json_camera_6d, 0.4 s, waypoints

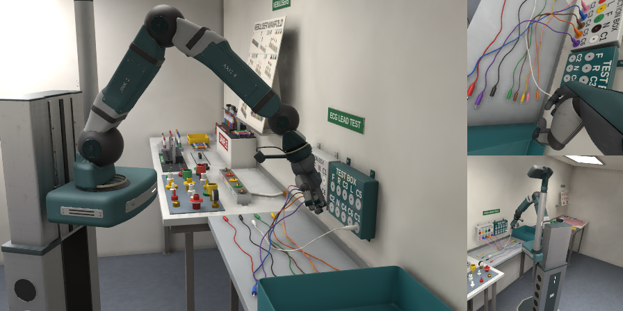R 198 138 1138, 19 87 -45, 48 32 82, 11, tips 18 29 106, 18 66 108, 7 43 74. Base. Camera 575, 0 -98 -22
{"arm": {"position": [0.198, 0.138, 1.138], "rotation": [-0.858, 0.369, 0.358, 0.479, 0.321, 0.817], "gripper": 0.011, "thumb": [0.018, 0.029, 0.106], "index": [0.018, 0.066, 0.108], "middle": [0.007, 0.043, 0.074]}, "base": [0.000, 0.000, 0.000]}

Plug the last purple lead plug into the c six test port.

{"arm": {"position": [0.144, 0.155, 1.099], "rotation": [-0.571, 0.330, 0.752, 0.819, 0.165, 0.549], "gripper": 0.011, "thumb": [0.018, 0.028, 0.106], "index": [0.018, 0.066, 0.108], "middle": [0.007, 0.043, 0.075]}, "base": [0.000, 0.000, 0.000]}
